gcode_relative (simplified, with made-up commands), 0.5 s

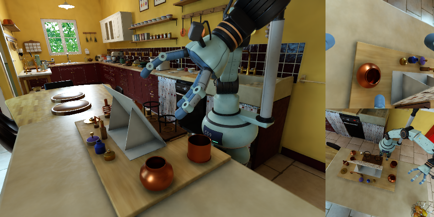R 614 325 373, 63 -35 -70, -31 -93 19, 128, tips 0 -72 147, 62 36 147, -62 36 147. Base. Camera 826 629 477, -50 -79 -34, -84 55 -4

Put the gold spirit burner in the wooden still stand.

G91 G1 X17.1 Y-87.3 Z-61.5 A6.4 B11.0 C-5.3 S96.9
M100 (thumb) 0.0 10.5 0.4
M100 (index) -15.1 -8.3 0.4
M100 (middle) 15.1 -8.3 0.4
